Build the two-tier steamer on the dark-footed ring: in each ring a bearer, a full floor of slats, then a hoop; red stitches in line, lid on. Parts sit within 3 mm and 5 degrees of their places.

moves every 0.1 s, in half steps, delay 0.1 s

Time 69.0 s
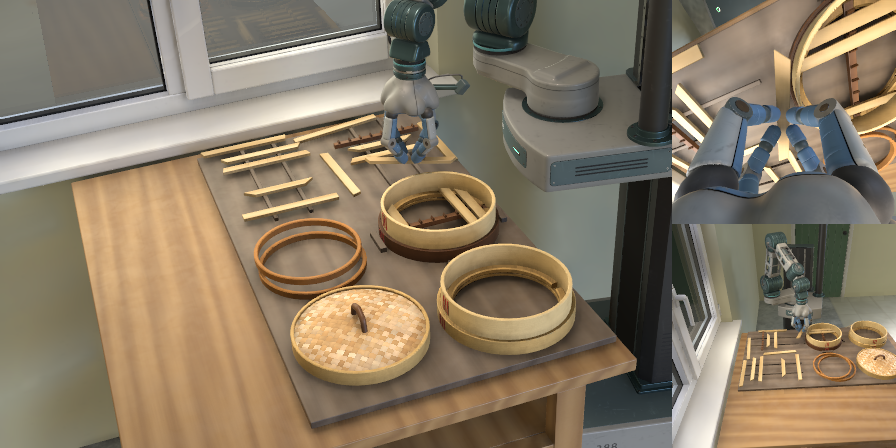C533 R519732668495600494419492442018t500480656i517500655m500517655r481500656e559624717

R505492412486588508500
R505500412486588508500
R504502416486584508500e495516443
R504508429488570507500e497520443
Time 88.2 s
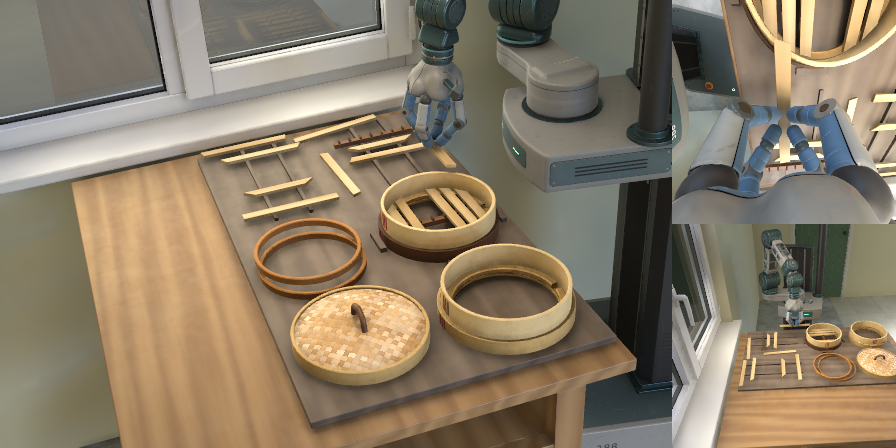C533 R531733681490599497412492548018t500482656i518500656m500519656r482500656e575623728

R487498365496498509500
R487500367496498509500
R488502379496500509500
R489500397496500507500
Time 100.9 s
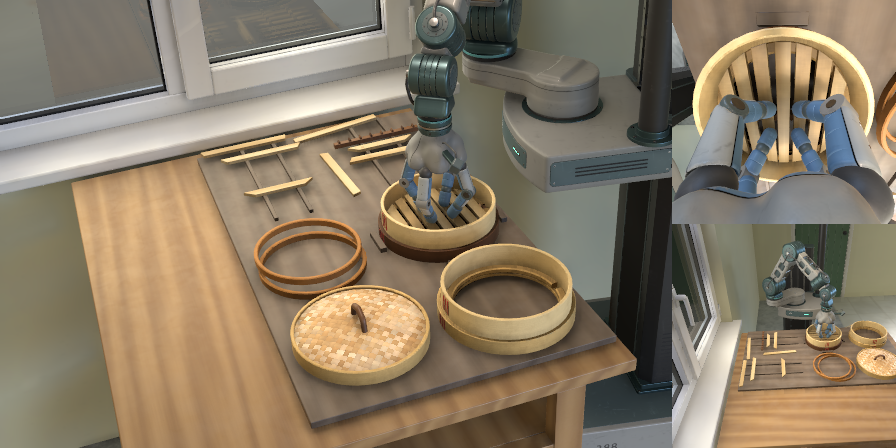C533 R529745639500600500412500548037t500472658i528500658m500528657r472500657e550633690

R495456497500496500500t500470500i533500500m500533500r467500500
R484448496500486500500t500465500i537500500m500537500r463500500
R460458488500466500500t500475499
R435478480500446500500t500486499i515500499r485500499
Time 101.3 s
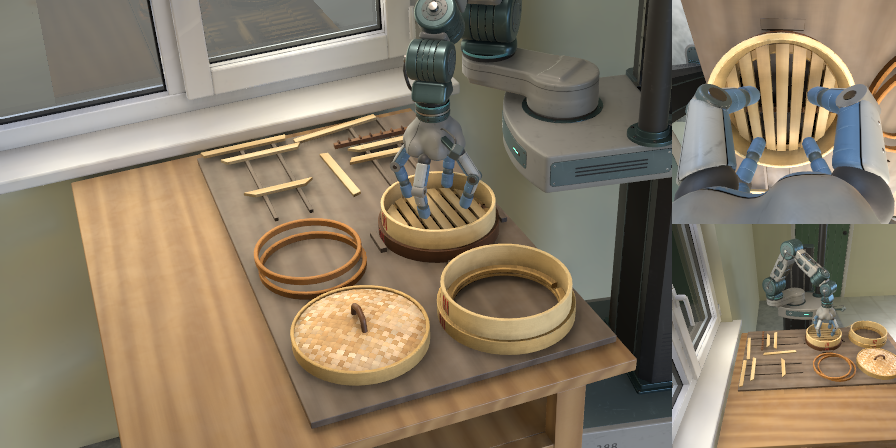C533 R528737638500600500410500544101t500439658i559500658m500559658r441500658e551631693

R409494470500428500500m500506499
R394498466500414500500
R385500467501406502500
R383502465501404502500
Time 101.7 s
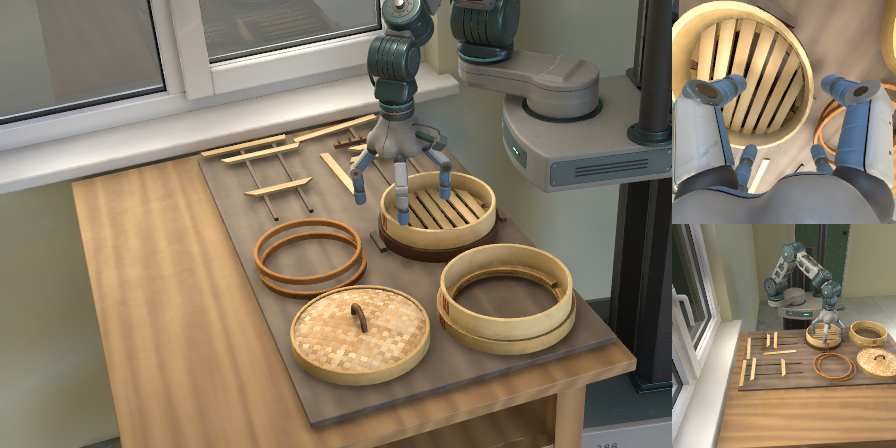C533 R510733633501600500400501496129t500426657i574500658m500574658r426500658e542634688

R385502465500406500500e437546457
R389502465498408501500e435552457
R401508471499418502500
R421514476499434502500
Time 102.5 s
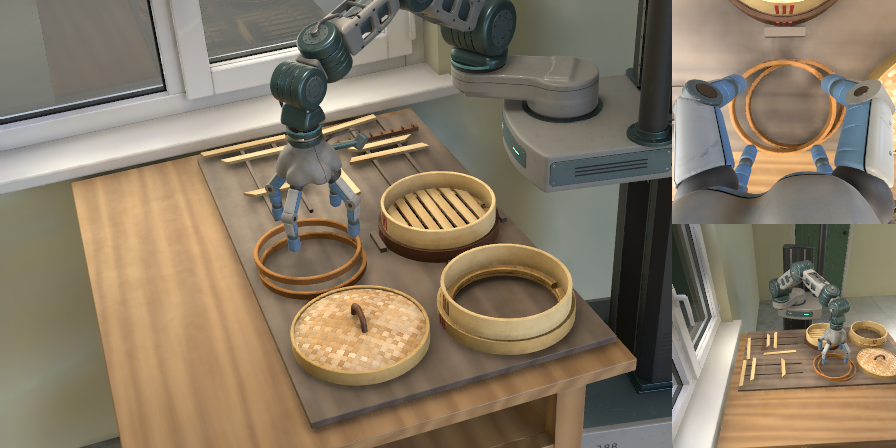C533 R474737622501600500453500412130t500426657i574500657m500574657r426500657e520650673

hold
hold
hold
R493504498
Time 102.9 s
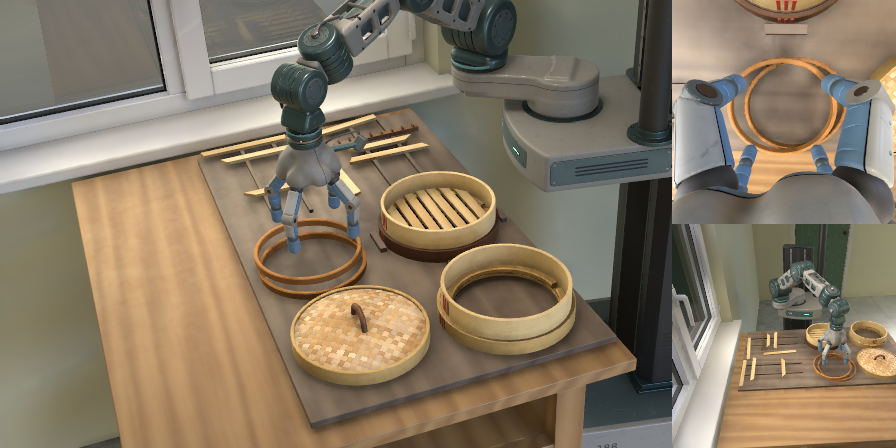C533 R474737622500600500454500411130t500426657i574500657m500574657r426500657e520650672

R484510496
R480524495
R482536494
R487542497
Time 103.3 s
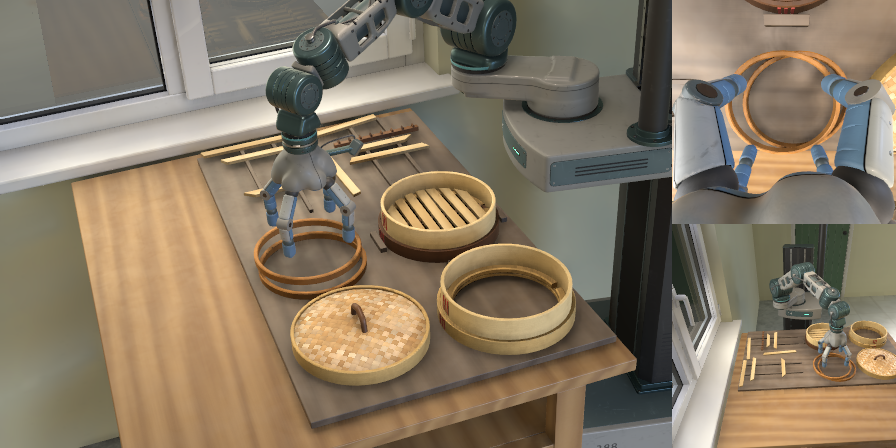C533 R471740622500600500454500411130t500426657i574500657m500574657r426500657e518652671

R496542499
R500530500
R502516499
R500506500
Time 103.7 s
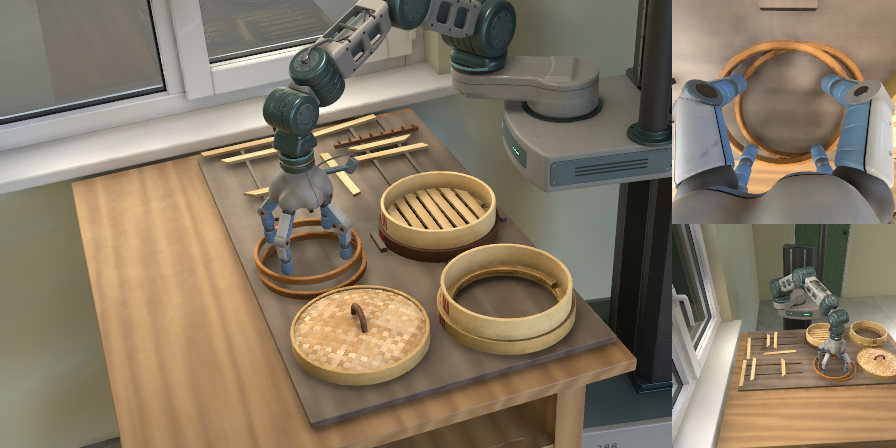C533 R469748621500600500454500411130t500426657i574500657m500574657r426500657e516656669

R501502502
hold
hold
Rt500494500i506500500m500506500r494500500
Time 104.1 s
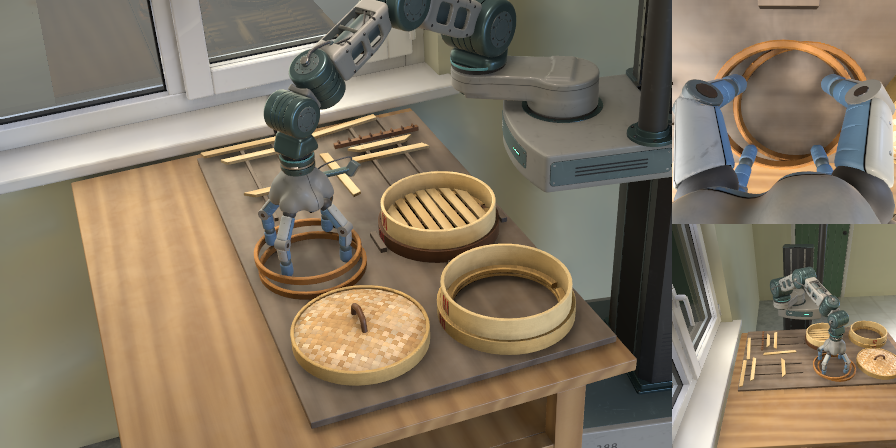C533 R469749621500600500454500411130t500426657i574500657m500574657r426500657e516656669

Rt500491500i509500500m500509500r491500500
hold
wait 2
Rt500497499i504500499m500504499r497500499
Rt500496499i505500499m500505499r496500499
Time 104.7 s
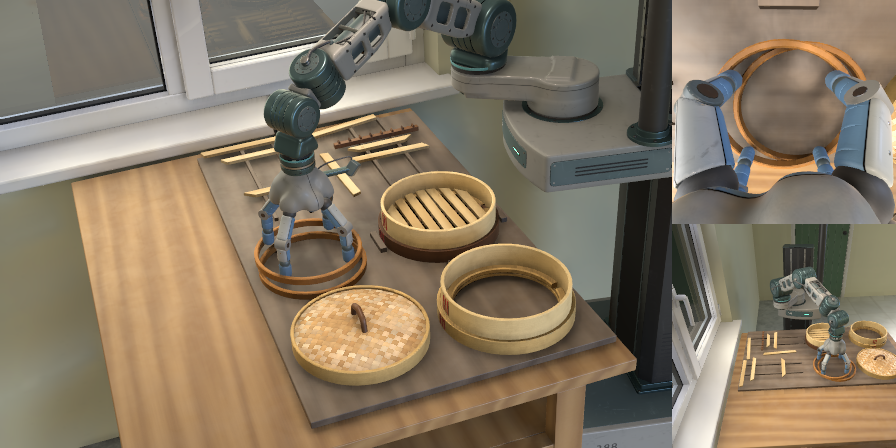C533 R469749621500600500454500411142t500419658i580500658m500580658r419500658e516656669

hold
Ri506500499m500506499r495500499
Rt500495499m500507499
Ri507500498m500507498r494500499
R500498500t500494499m500508498
R500492500i508500497r493500498
R504480501t500493498i509500497m500509497
R522454506m500510497r492500498
R547430514i510500498
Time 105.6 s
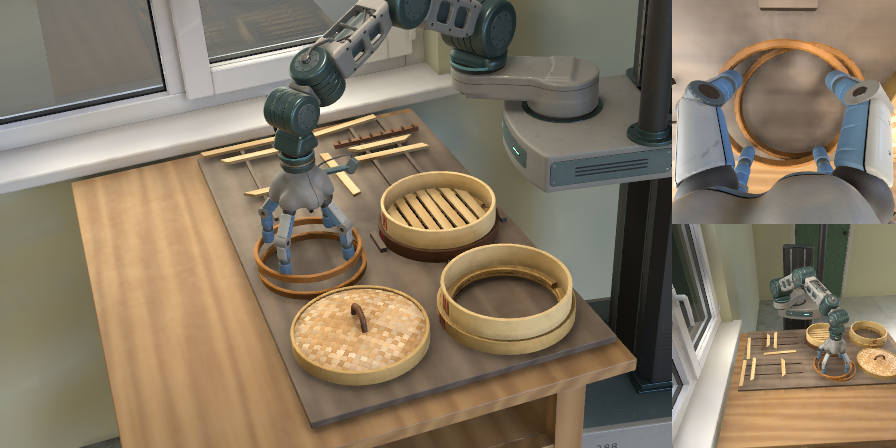C533 R470747621500600500454500411142t500419658i580500658m500580659r419500658e517655669

R581422526t500492497i510500497m500511496r491500497e558440547
R610432533i511500497m500512496
R629456540t500491497r490500497
R638478542i512500496m500513496
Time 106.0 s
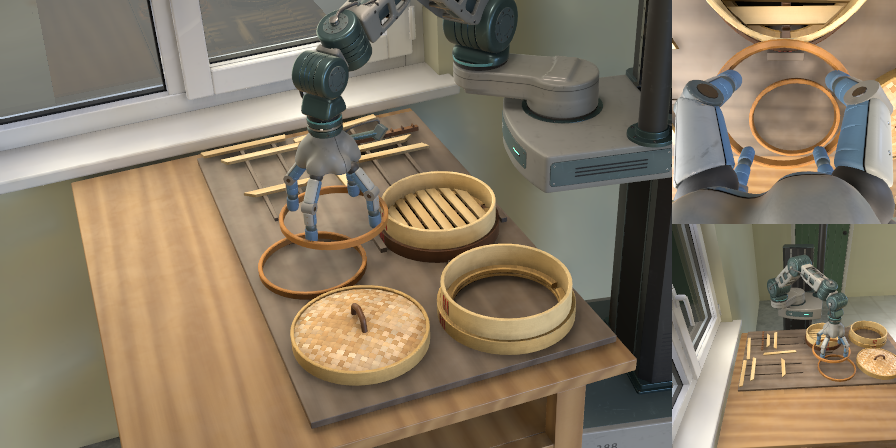C533 R485733626499600499454499411142t500419658i580500658m500580658r419500658e529643679

R639494541t500490497r489500497
R637500540i513500496m500514496
R619508536t500489497i514500496r488500497
R597514530m500515495r488500496
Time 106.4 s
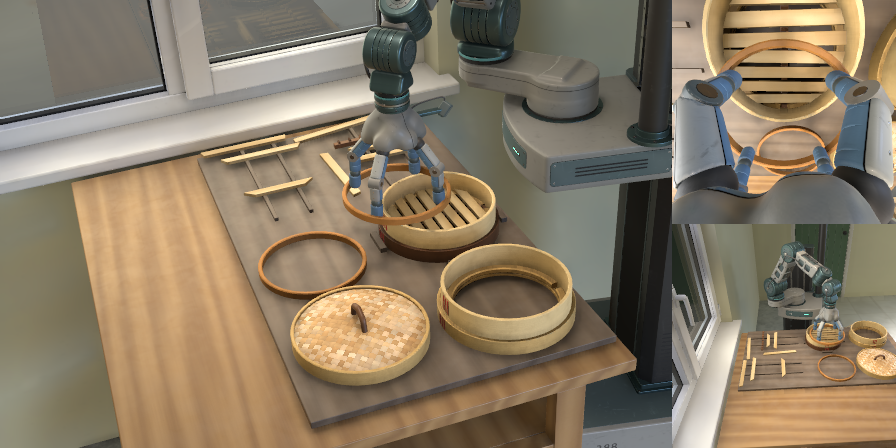C533 R514730634499600499453499411142t500419658i580500658m500580658r419500658e546632691

R563518520i515500496m500516495r487500496
R534516510t500488497
R511510503i516500495m500517495r486500496
Rt500487496m500518494
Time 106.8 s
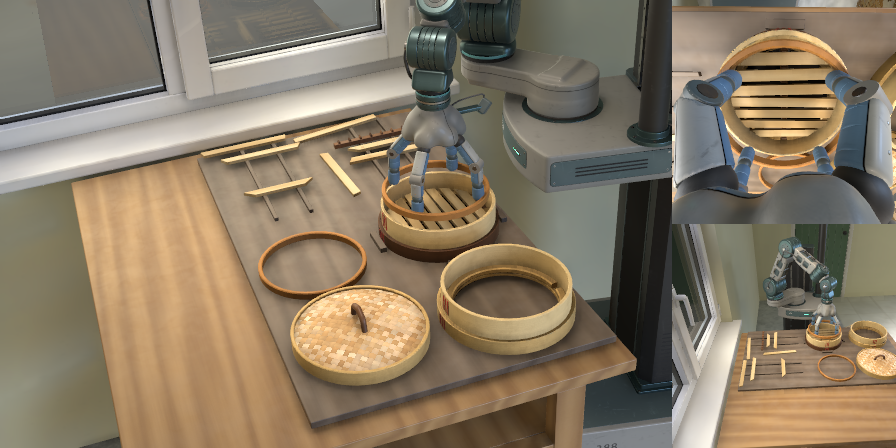C533 R529733639499600499453499411142t500419658i580500658m500580658r419500658e552629695

Ri517500494r485500495
R500500500m500519494
Rt500486495i518500493m500519493
Rm500520493r484500494
Rt500485495i519500493
Rm500521493r483500494
Ri520500493
R500502500t500484495m500522492r482500494
R500504500i521500493m500523492
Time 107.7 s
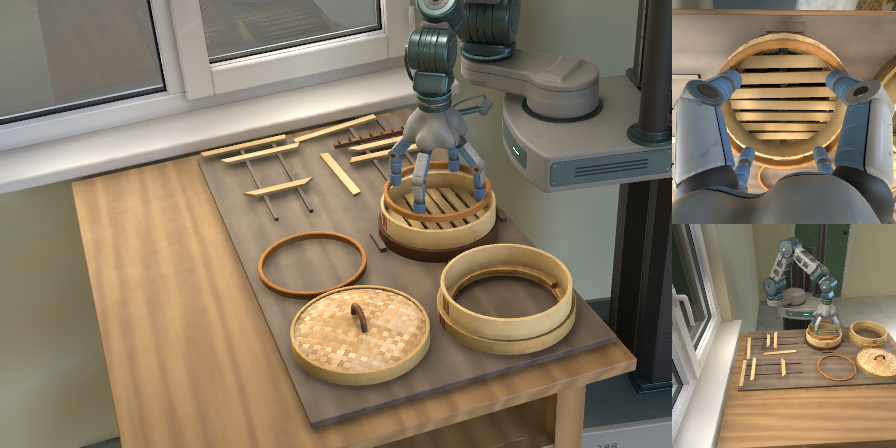C533 R529734639500600500454500411142t500419658i580500658m500580658r419500658e552629695

R500510500t500483495i522500493r481500494
R500516500t500483494i522500492m500524491e501510496
R500522500t500482494i523500492r480500493
R501526502m500525491
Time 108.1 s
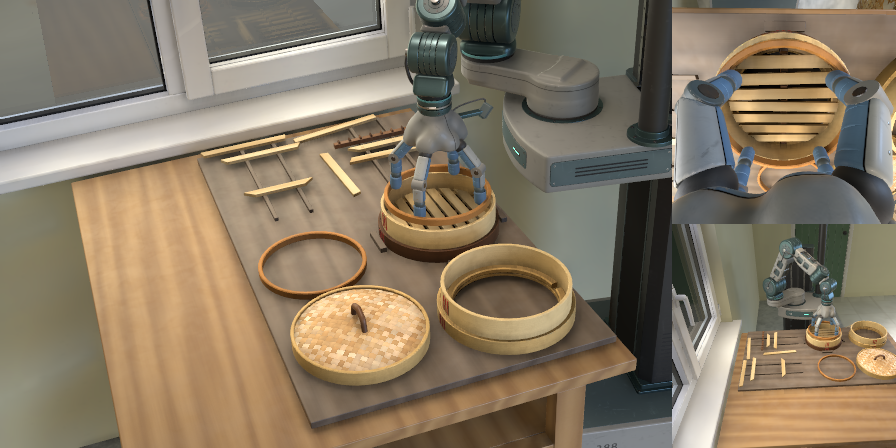C533 R529736639500600500454500411142t500419658i580500658m500580658r419500658e552630694

R500530500t500482493i524500491r479500492
R499530498t500481493m500526490r479500493
R500526500i525500491m500527490r478500493
R500520500t500480493r478500492
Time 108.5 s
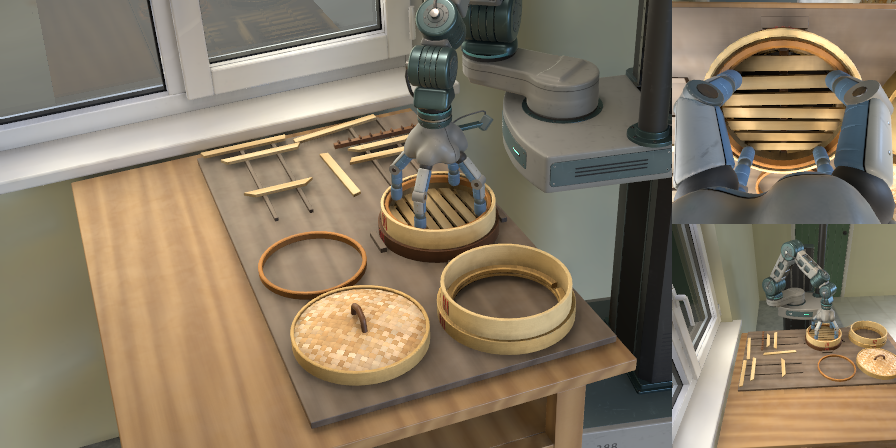C533 R529742639500600500454500411142t500419658i580500658m500580658r419500658e551632691

R501512502i526500490m500528489r477500492
hold
R501502502t500479492i527500489m500529488r476500491
R500502500
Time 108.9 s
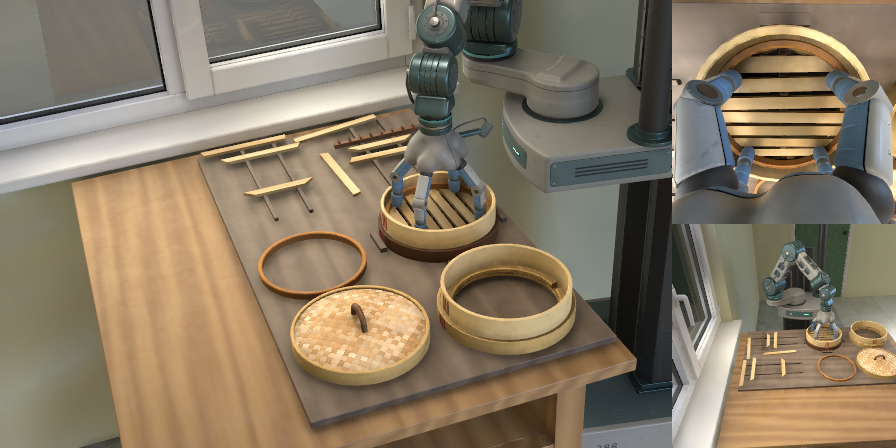C533 R529745639500600500454500411142t500419658i581500658m500580658r419500658e550633690

Rt500478492i528500489m500530488
Rm500530487r475500490
Rt500493497i511500496m500513495r490500496
Rt500501499i501500498m500502498r499500498
Rt500503499i498500499m500498499r502500499
Rt500502500i499500500m500499500r501500500
Rt500506501i492500501m500492501r508500501
Rt500509502i487500502m500487502r513500502
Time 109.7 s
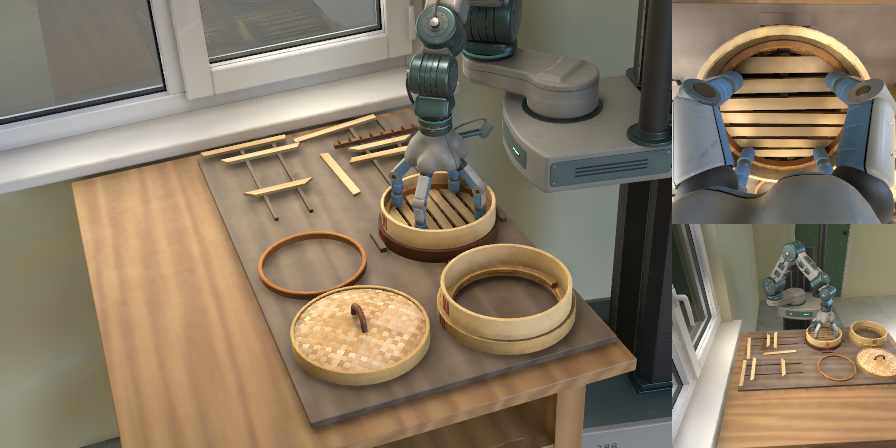C533 R529745639500600500454500411139t500421657i580500657m500580657r420500657e550633690

Rt500501500i499500500m500499500r501500500
Rt500498499i502500499m500502499r498500499
Rt500497499r496500499
hold
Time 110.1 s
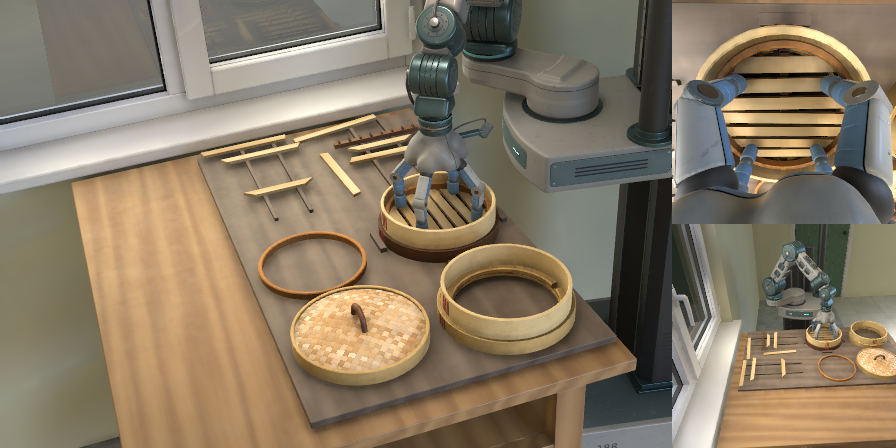C533 R529745639500600500454500411130t500425658i574500658m500574658r426500658e550633690

Ri501500500m500501500
R500498500
R500488500
R502476499
R502456493
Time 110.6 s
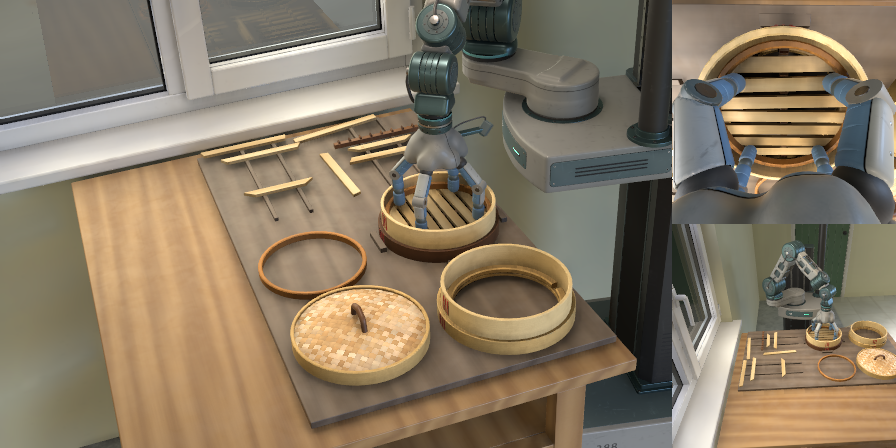C533 R529743639500600500454500411133t500424657i576500657m500576657r424500657e551633691

R507442481
R517448454
R530468426
R540486396502498499500
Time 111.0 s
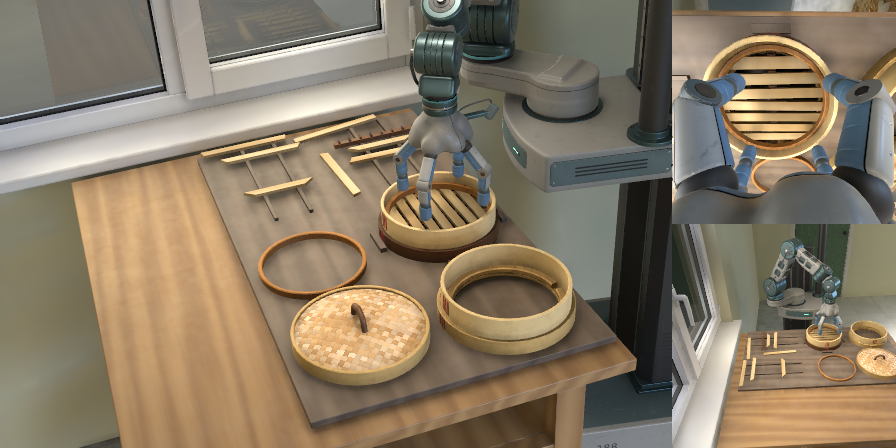C533 R532733632500600499454499411133t500424657i576500657m500576657r424500657e552630692

R548496379
R552500370e502538400
R554502370e507546397
R552502370498498501500
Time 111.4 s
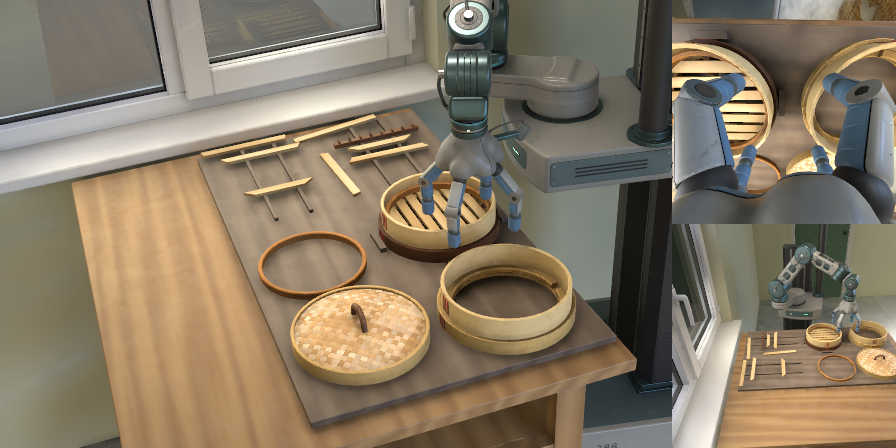C533 R542732606500600501454501411133t500424657i576500657m500576657r424500657e552636674

R551502373
R544502387
R536500410
R522498444
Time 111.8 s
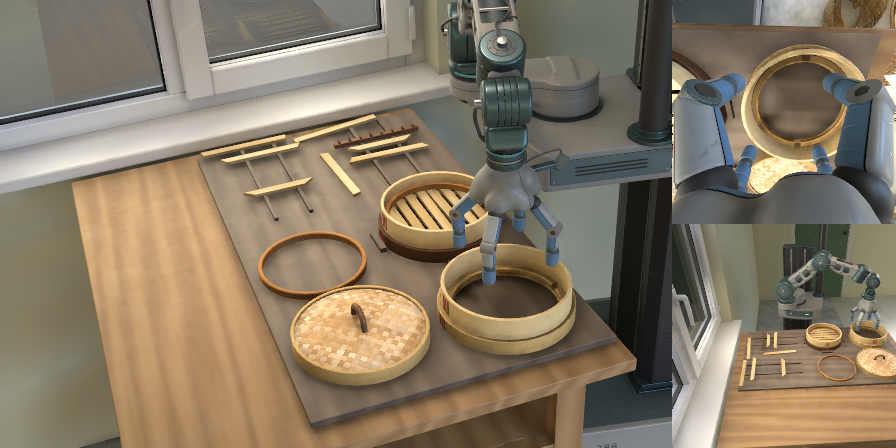C533 R552732581500600501455501411133t500424657i576500657m500576657r424500657e554645652

R511498472
R504500491
hold
hold
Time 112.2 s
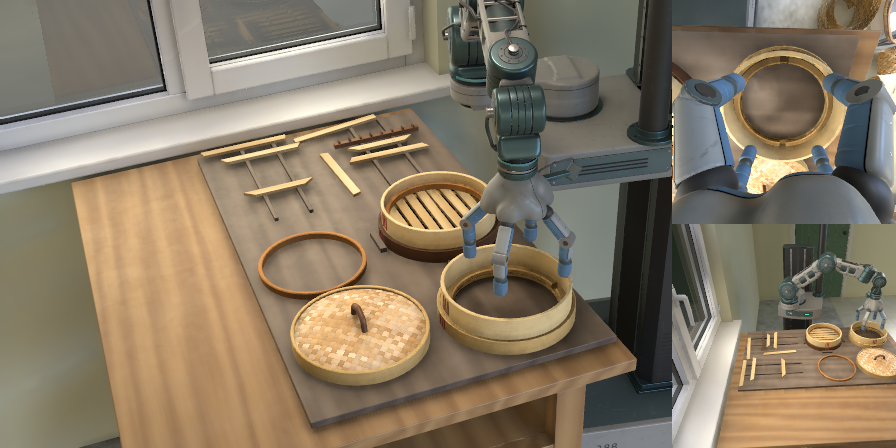C533 R554732575500600500455500411133t500424657i576500657m500576657r424500657e555647645

hold
hold
R493504498t500493500i506500500m500506500r493500500
R487510497500502500500
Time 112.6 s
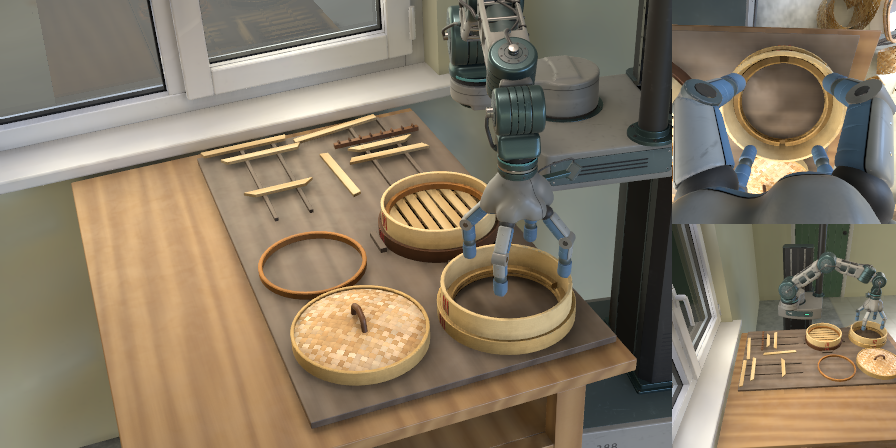C533 R554732575500600500455500411134t500424657i576500657m500576657r424500657e555647645

R482524496500504500500t500495500m500505500
R482536496500504500500
R489542497
R496540499
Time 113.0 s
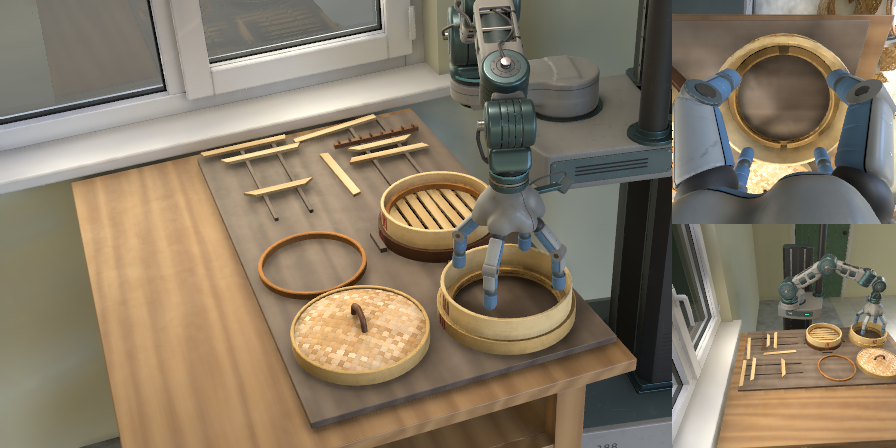C533 R551738574500600500453500412146t500417657i582500657m500582657r418500657e554649643

R500530500
R500516500
R500506500
hold
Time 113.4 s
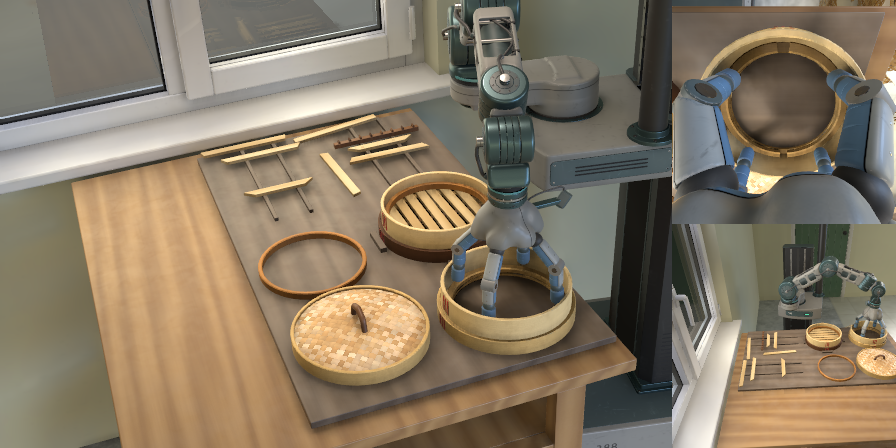C533 R551743574500600500453500412146t500417657i582500657m500582657r418500657e553652642

hold
Rt500495500i506500500m500506500r494500500
Rt500491500i510500500m500510500r490500500
hold
hold
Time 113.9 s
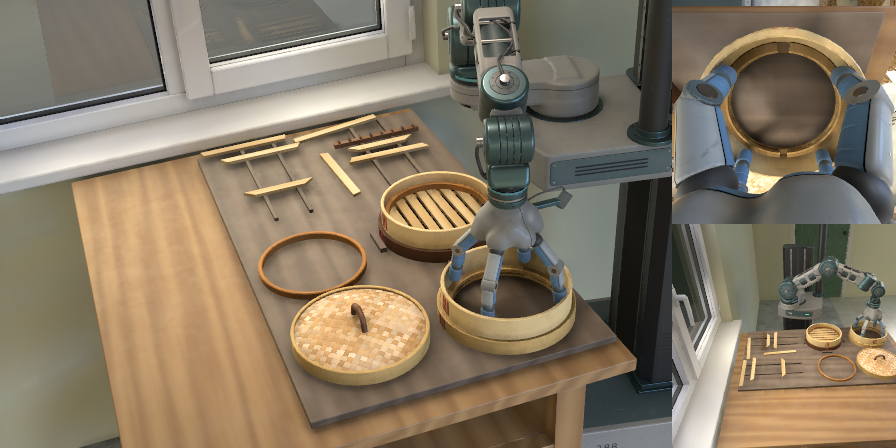C533 R551743574500600500453500412159t500411657i588500658m500589658r411500657e553652642

Rt500497500
Rt500496499i505500499m500504499
Rr497500499
Rt500495498i506500498m500505498
Rr496500498
Rt500494498i507500497m500506497
Ri508500497m500507497r495500498
Rt500493497
R500494500i509500496m500508497r494500498
R501482502i510500496
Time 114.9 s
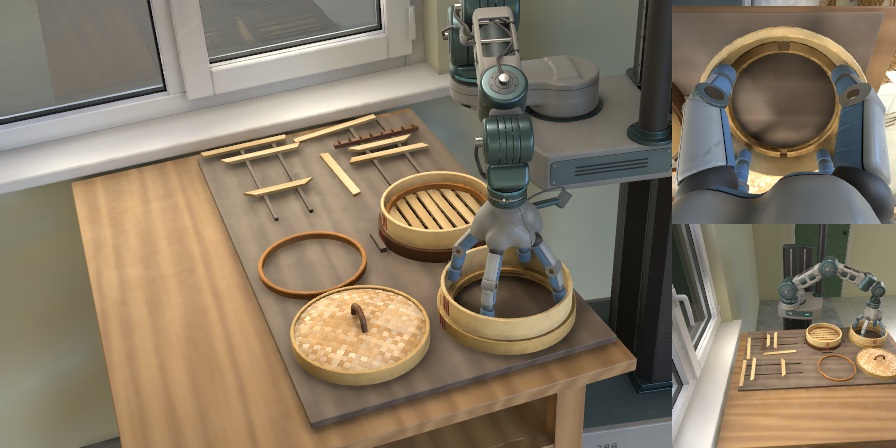C533 R550743574500600500453500412160t500411659i589500659m500589658r410500658e553652642

R498456507t500492497m500509497
R494432518i511500495m500509496r493500497
R485418545t500491496m500510496e494460555
R475418577i512500494r492500497
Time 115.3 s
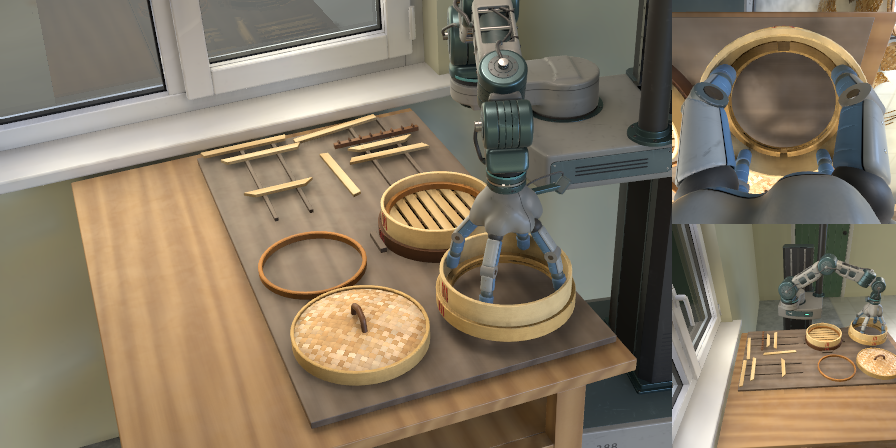C533 R550735576500600500453500412160t500410659i589500659m500589659r410500658e553648645

R462434607t500490495m500511495
R457456625i513500494m500512495r491500497
R455478634t500489495i514500494
R456490636m500513494r490500496
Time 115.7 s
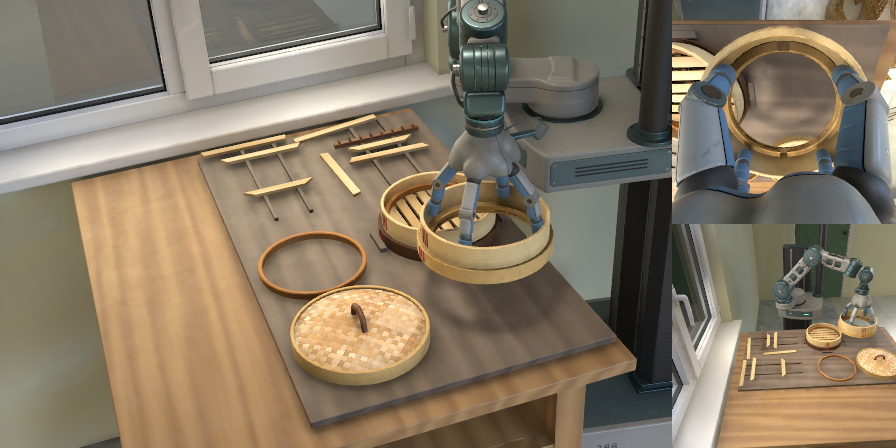C533 R543722596500600499453499412160t500410658i589500658m500589659r410500659e552637666

R455498634t500488496i515500494
R456500630502500499500t500488495m500514493r489500495
R462506614i516500493
R471512593t500487494m500515493r488500494
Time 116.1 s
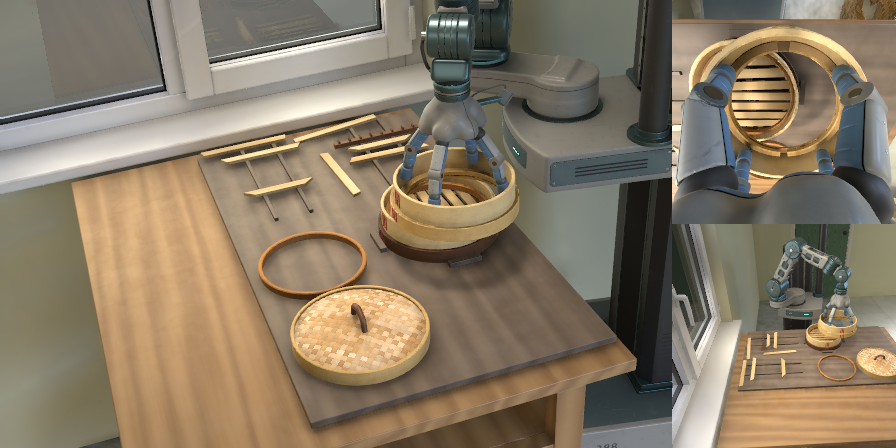C533 R534721625500600499453499412160t500410659i589500659m500589658r410500659e552629690

R481516559502500499500i517500492
R489516530t500486494m500516493r487500494
R496510509i518500492
R499502502t500485494m500517493r486500494
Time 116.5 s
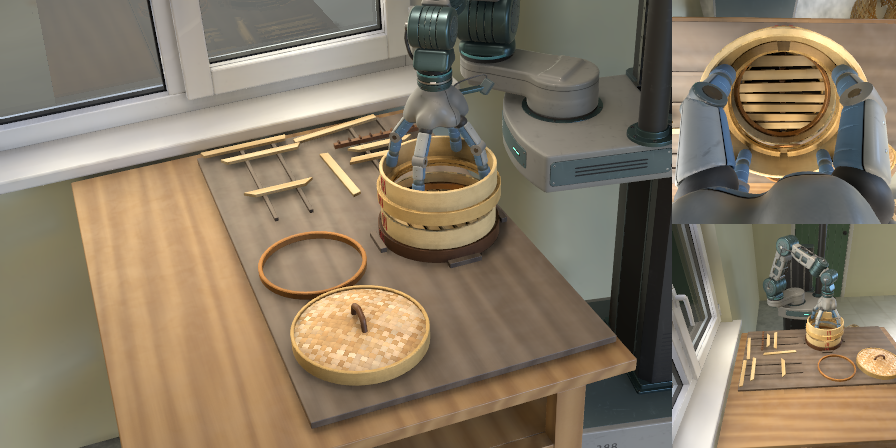C533 R530724639500600499454499411160t500410658i589500659m500589658r410500658e554627699

Rt500485493i519500491m500518492
R500498500r485500493
Rt500484492i520500490m500519491
hold
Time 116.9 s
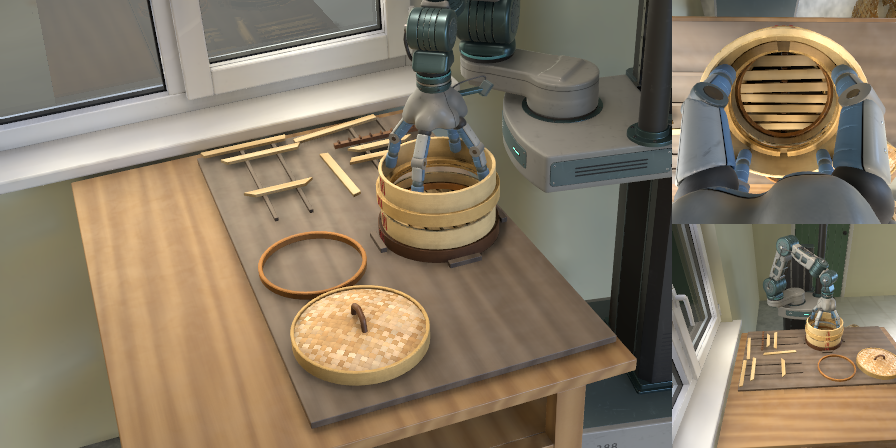C533 R529725639500600500454500411160t500410658i589500659m500589658r410500658e554627699

Rt500483492i521500489m500520491r484500493
hold
Rt500482492i522500489m500521490r483500492
R500500500i522500488
R500502500t500482491i523500488m500522489r482500491
R498508501t500481490
R498514501i524500488m500523488r481500491e501510496
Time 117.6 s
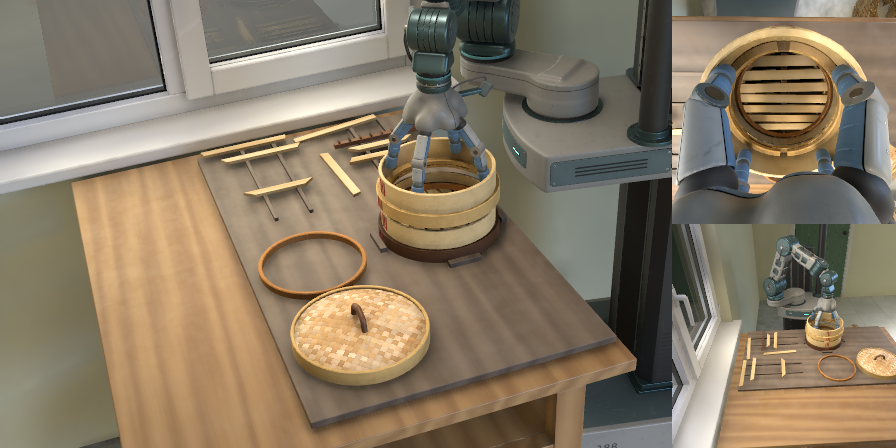C533 R529725639500600500454500411160t500410659i589500658m500589659r410500658e554627699

R498518501m500524488r481500491
R500518500t500480490i525500487m500524487
R500512500m500525487r480500490
R500506500i526500487m500525486
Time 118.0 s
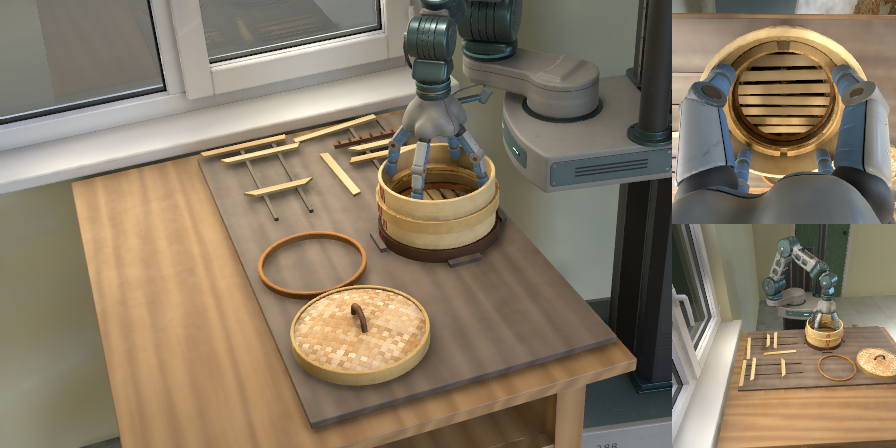C533 R529729639500600500454500411160t500410658i589500658m500589659r410500658e553629697

Rt500479490m500526486r479500490
R500502500
Rt500478489i527500485m500527485r478500489
hold
Rt500492495i512500494m500511494r492500496
Rt500500498i501500498m500500498r500500498
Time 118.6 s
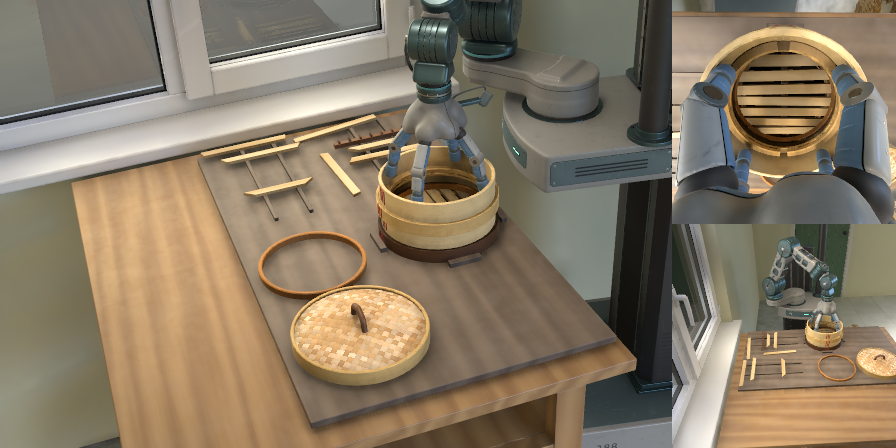C533 R529729639500600500454500411160t500410658i589500658m500589658r410500658e553629697

Rt500503499i497500499m500497499r503500499
Rt500506500i496500500m500495500r505500500
Rt500503501i498500501m500496501r503500501
Rt500506501i492500502m500491502r508500502
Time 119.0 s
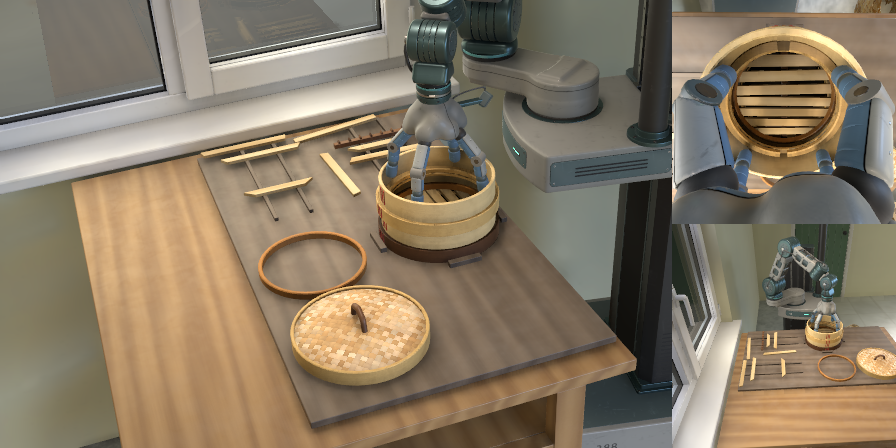C533 R529730639500600500454500411154t500413657i587500657m500586657r413500657e553629697

Rt500502500i497500500m500498500r502500500
Rt500504501i496500501m500495501r504500501
Rt500499500i501500499m500502500r499500499
hold
Rm500503499
R500498500t500505500i496500500m500495500r505500500
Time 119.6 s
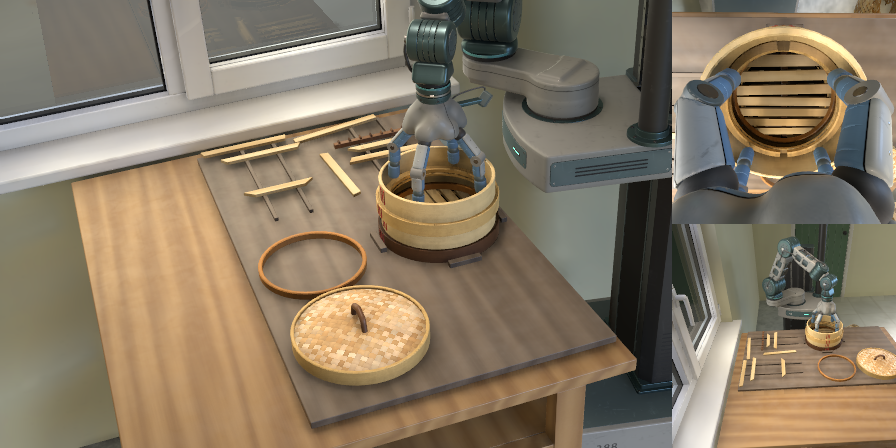C533 R529729639500600500453500411146t500417658i583500658m500582658r417500658e553629697

R500490500t500511500i489500500m500489500r512500500
R501478502t500511500i489500500m500489500r512500500
R500458506t500510500i489500500m500489500r511500500
R498448515t500511500i489500500m500489500r511500500
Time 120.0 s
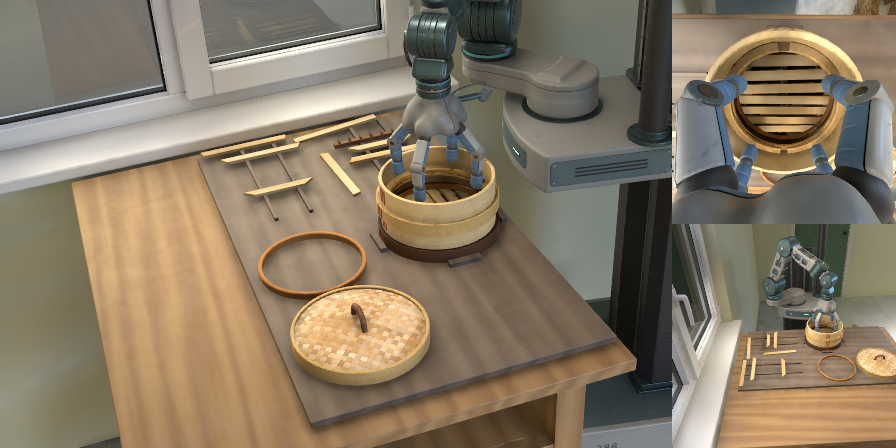C533 R529726639500600500454500411126t500428658i573500658m500573658r428500658e554628698

R492456539t500511500i489500500m500489500r511500500
R485474568t500511500i489500500m500489500r511500500
R479488599500498500500t500511500i489500500m500489500r511500500
R474498619t500511500i489500500m500489500r512500500
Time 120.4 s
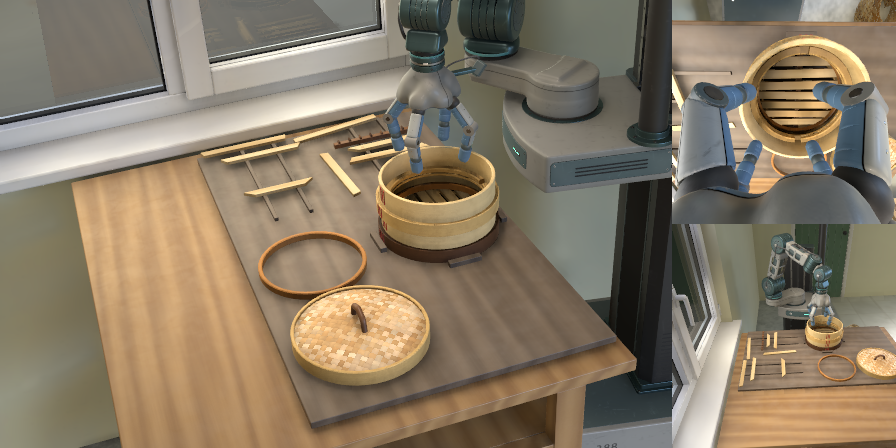C533 R527718649500600499454499411100t500441658i561500658m500560658r440500658e557625707

R473500630t500512500i488500500m500488500r512500500
R471500632502500499500t500513500i488500500m500488500r512500500
R472500634t500513500i488500500m500487500r512500500
R474506633502498499500t500513499i487500499m500487499r513500499
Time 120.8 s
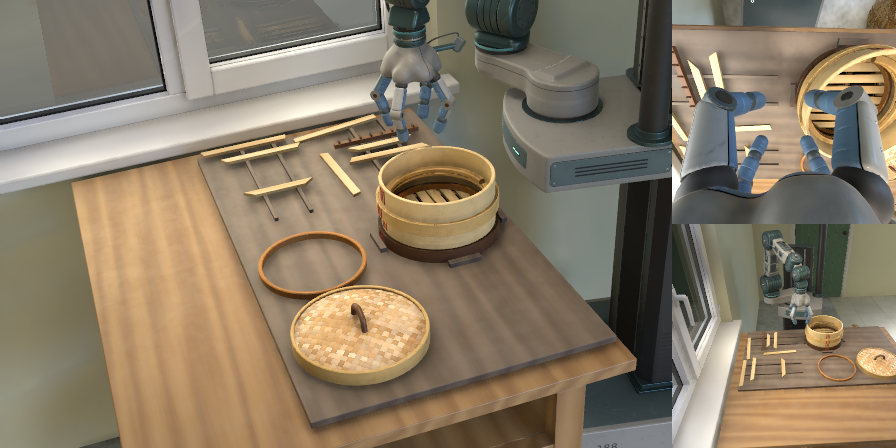C533 R521718677500600499455499411070t500457658i547500658m500546658r454500658e565623723

R473520631t500513499i487500499m500487499r513500499
R471536632t500506500i487500500m500488500r512500500
R471554630t500505500i494500500m500495500r505500500
R473568625i495500500m500495500r504500500
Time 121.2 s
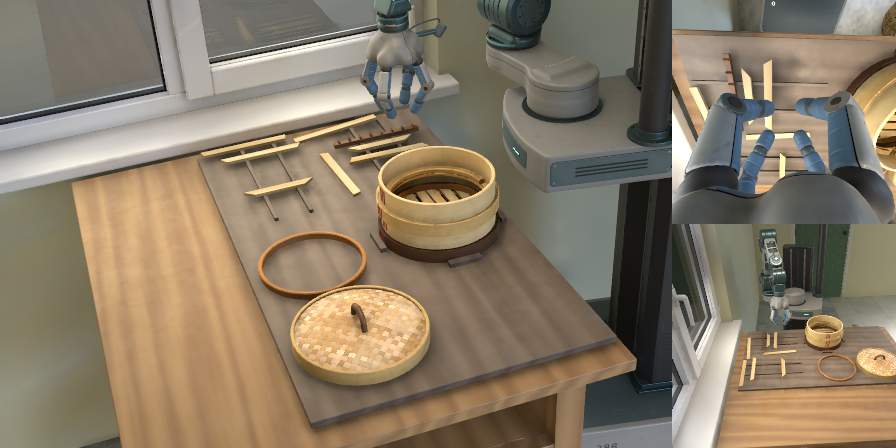C533 R515724705501600499455499411043t500470658i532500658m500532658r469500657e571622732

R478570610502498501500t500503499i497500499m500496499r503500499
R480562588t500507497i490500496m500489496r511500496e464518514
R488544555t500502499i497500499m500497499r503500499e478514512
R495524526t500504499i493500498m500494498r506500498
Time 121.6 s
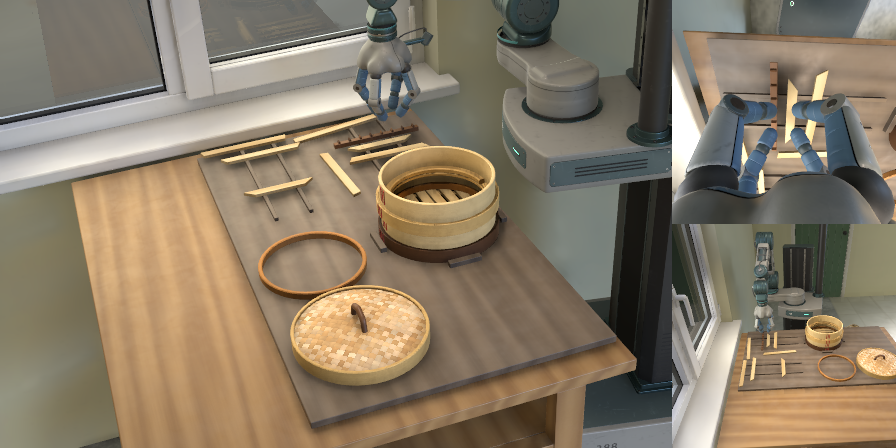C533 R511737727501600500456500410030t500476656i526500656m500524656r475500656e566624735

R495508505t500496502i503500502m500504502r496500502
R496502501
hold
hold
